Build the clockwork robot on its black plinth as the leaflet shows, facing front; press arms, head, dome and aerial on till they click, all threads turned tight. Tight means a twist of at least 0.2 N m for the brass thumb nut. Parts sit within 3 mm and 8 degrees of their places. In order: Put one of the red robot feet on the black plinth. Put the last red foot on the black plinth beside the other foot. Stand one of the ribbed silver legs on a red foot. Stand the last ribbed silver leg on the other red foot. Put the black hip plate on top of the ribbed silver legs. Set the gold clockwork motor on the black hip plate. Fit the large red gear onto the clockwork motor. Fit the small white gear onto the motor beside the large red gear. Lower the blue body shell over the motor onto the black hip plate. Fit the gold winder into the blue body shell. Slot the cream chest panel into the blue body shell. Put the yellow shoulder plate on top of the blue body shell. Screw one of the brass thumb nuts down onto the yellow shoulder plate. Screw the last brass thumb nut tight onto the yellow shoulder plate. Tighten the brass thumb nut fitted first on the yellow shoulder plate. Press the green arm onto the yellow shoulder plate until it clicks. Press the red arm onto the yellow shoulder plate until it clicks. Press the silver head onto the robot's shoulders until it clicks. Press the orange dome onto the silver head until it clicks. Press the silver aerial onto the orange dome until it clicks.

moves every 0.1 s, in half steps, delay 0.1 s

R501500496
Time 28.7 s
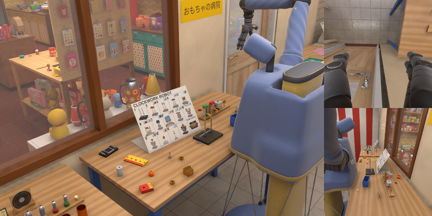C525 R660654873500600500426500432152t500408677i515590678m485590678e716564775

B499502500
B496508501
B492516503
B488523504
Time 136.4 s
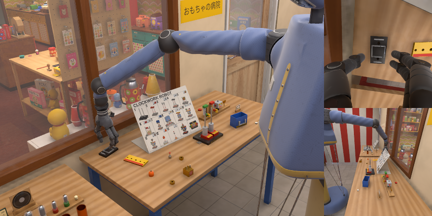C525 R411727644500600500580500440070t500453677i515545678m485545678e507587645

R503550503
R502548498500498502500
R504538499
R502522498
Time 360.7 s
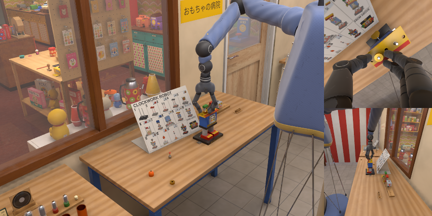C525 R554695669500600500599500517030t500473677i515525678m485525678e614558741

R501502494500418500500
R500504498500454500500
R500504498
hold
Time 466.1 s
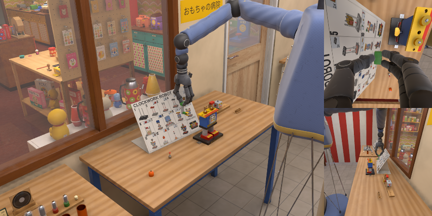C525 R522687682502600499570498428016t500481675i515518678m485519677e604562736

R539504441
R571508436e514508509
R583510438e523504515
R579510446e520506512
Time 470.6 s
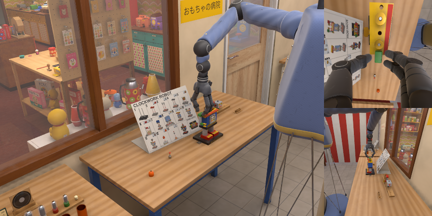C525 R549690663497600500569502427036t500470677i515529678m485528678e612565741

R515456534e551472521
R524472567m500501500e577484531
R532492597e597498535
R537508612500500498500e603508535
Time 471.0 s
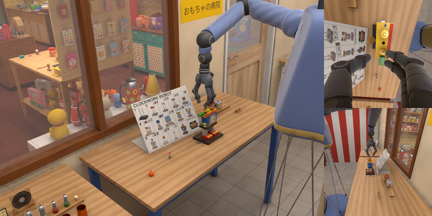C525 R554684678497600500569502427037t500469677i515529678m485529678e629562747

R536512616e606508531
R537514614500500498500
R538514615
R536514616502500498500e585512514
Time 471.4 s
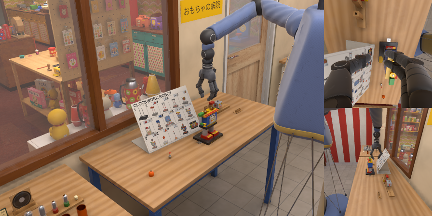C525 R562686704498600499569500428037t500469677i515529678m485529678e652565753

R537516614e579508511
R537518614502500498500e570512507
R537522612e564512506
R536530608502500498500
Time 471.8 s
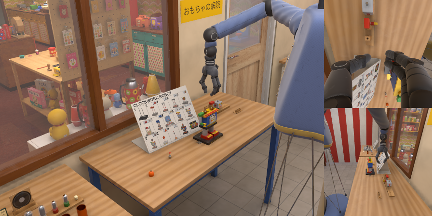C525 R570691730499600499569499428037t500469677i515529678m485529678e668567755

R532538597
R525546575
R517546553
R509540526
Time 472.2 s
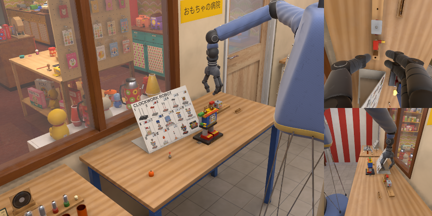C525 R576700748500600499569499428037t500469677i515529678m485529678e674572755

R504530509
R502518500502498500500
R500506498
hold
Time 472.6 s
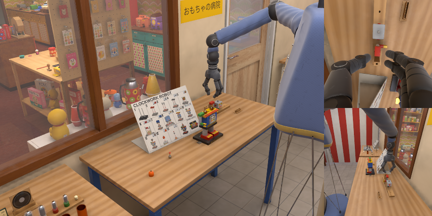C525 R577705750500600500570500428037t500469677i515529678m485529678e674573755

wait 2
R498518498
R496538499
R496548499
R498548498502500500500
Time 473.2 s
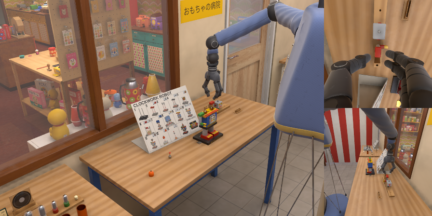C525 R576709750500600500570500428037t500469677i515529678m485529678e672575755

R501538496
R500524498
R500512498
hold
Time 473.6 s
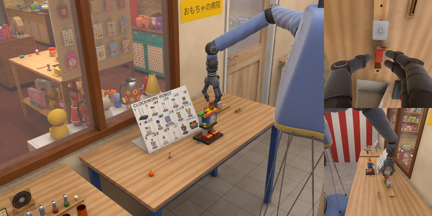C525 R576718751500600500570500428037t500469677i515529678m485529678e669579755

hold
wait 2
Rt500504500i500496500m500495500
Rt500505500i500495500m500494500
Rt500505500i500495500m500494500
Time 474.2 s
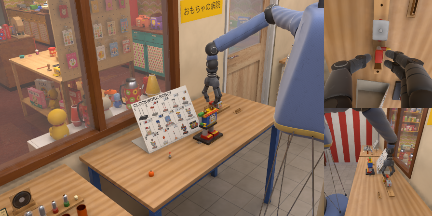C525 R576718751500600500570500428031t500472677i515527678m485526678e669579755

Rt500505500i500495500m500494500
Rt500505500i500495500m500494500
Rt500505500i500495500m500494500
Rt500505500i500495500m500500499
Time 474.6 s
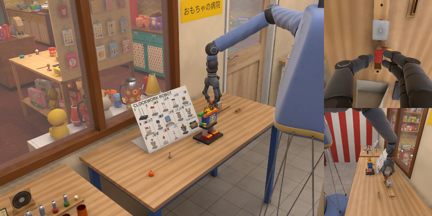C525 R576718750500600500570500428020t500478677i515521678m485521679e669579755

Rt500502500i500501500
Rt500509496i500493497m500490496
Rt500519492i500484494m500481494
Rt500526487i500478491m500475491
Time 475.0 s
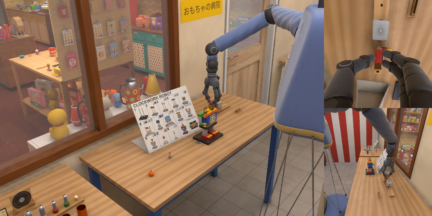C525 R576718751500600500570500428017t500481676i515520678m485520678e669579755

Rm500477491
hold
Rm500477491
hold
R500496498
R500476498
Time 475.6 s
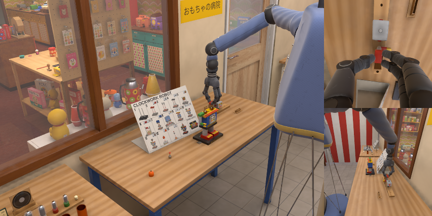C525 R576718750500600500570500429016t500481676i515520678m485519678e669578755

R504448499e518476500
R518420500
R534402503
R554406506500500498500
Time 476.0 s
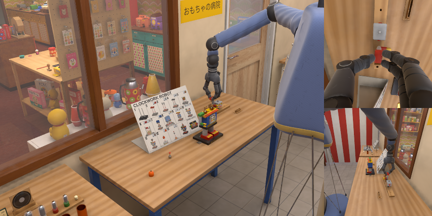C525 R577707751500600500570501428016t500481676i515520677m485519678e674574755

R569420505
R563438491
R548456469501500496500e546490494
R521472433e506488499
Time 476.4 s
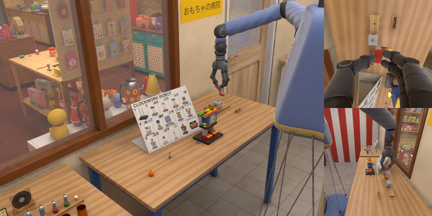C525 R591688750499600501570501428015t500481676i515520677m485519678e694570754

R497484399e475488503
R480496383
R469508379499502496500
R461510379e403490503
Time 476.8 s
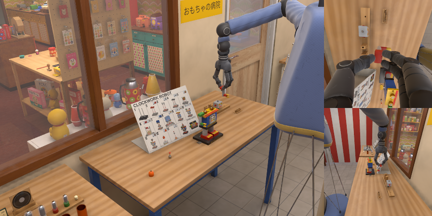C525 R589685728501600502570500428015t500481676i515520677m485519678e683568755

R456512380e396486500
R458510384
R458510391
R465512406498500500500
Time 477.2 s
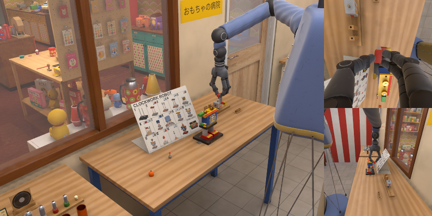C525 R579688703502600502569500428015t500481676i515520677m485519678e659566754

R473510425e428498491
R481506445
R488502463
R494502478
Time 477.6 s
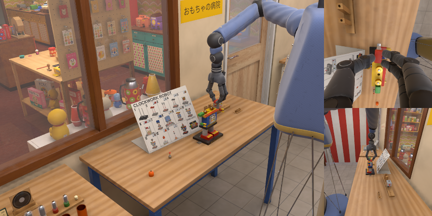C525 R574689689503600501569499428015t500481676i515520677m485519678e646566752

hold
hold
hold
hold
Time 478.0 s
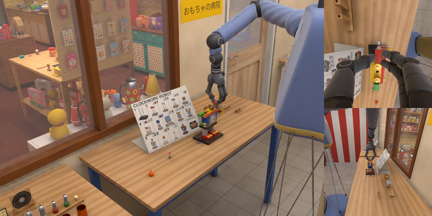C525 R573690687503600501569499428015t500481676i515520677m485519678e645566752

hold
R501500496
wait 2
R497504493502500500500
R492506488503500503500
R492508488
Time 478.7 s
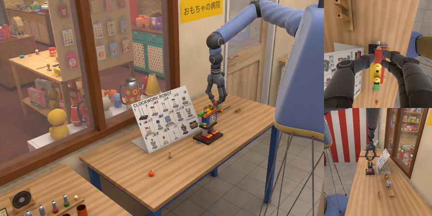C525 R572690686502600502569500428015t500481676i515520677m485519678e643567752

R498508489502500502500
R499508494
R499510496
R499512496
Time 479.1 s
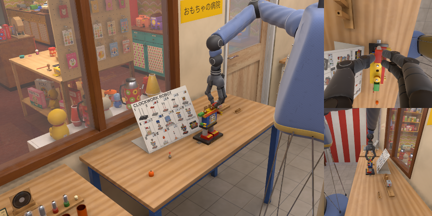C525 R571692685501600503569501428015t500481676i515520677m485519678e642568752

R501512496
R501508496
hold
hold
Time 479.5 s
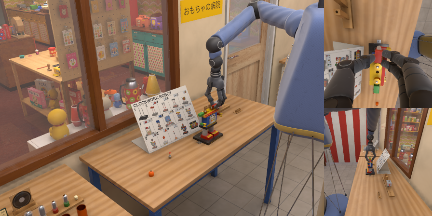C525 R571694685501600503569501428015t500481676i515520677m485519678e641569751

hold
R501504496502500500500
R501510496
R501512496502500498500
R498512498
R498514498502500498500
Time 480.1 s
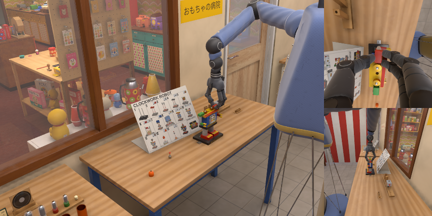C525 R572695685501600504569502428015t500481676i515520677m485519678e640569751

R498516498
hold
R498516498
R499514496
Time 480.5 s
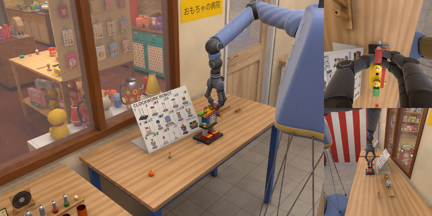C525 R572696685502600505569502428015t500482675i515520677m485519678e639570751

hold
R499512496t500519492i500484494m500483494
R499504496t500507498i500495499m500494499
R499498496t500499500i500501500m500501500
R499498496t500498500i500502500m500502500
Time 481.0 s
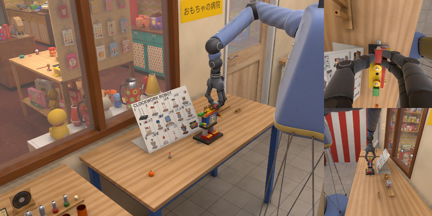C525 R572695685502600505569502428018t500480676i515521678m485520678e639570751

Rt500497500i500503500m500503500
Rt500497500i500503500m500503500
R500500498t500495500i500504500m500505500
Rt500495500m500504500
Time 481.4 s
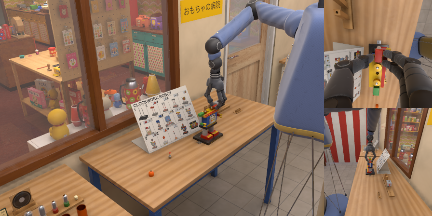C525 R571695685502600505569502428024t500477676i515524678m485524678e638570751

Rm500502500
hold
hold
hold
R501476496t500491501i500509500m500509500e502478498
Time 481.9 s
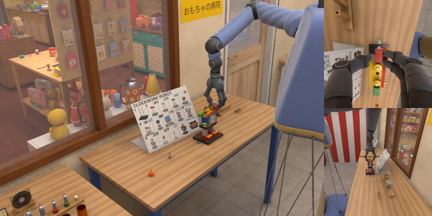C525 R571695685502600505569502428031t500472676i515527678m485526678e639570751

R502452498t500486501i500514500m500514500e501448494
R505448515e515438495
R508460537t500493500e544460505
R517484571e575494514
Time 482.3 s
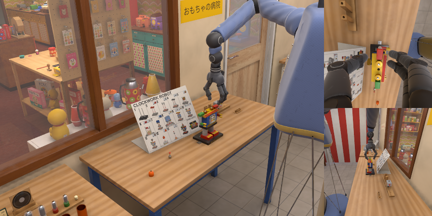C525 R572685689502600505569502428058t500459677i515540678m485540678e643559751

R523508603498500500500e595514516
R526522614498498500500e599522515
R527526612e595532515
R527528612500500502500
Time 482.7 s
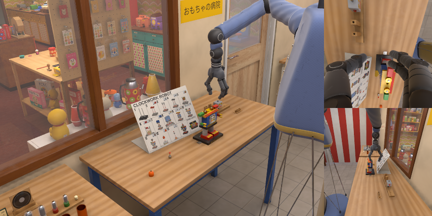C525 R577688710502600503570501429060t500458677i515540678m485540678e660561754

R528532617500500502500
R527536620500500502500
R525538620500500502500
R526544614500500502500e539514498
